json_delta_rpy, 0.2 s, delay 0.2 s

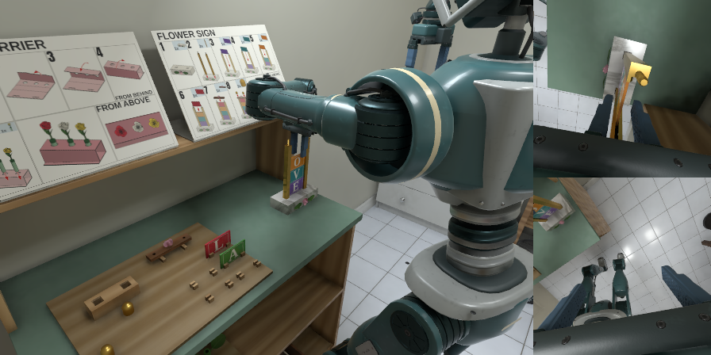R 355 -219 465, 0 0 -100, 0 -100 0, 110. L 550 59 191, 0 1 -100, 94 34 0, 28. Base. Camera -320 621 639, 79 -40 -47, -45 -89 1

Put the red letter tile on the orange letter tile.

{"left": {"position": {"x": -0.9, "y": 1.7, "z": 37.0}}}
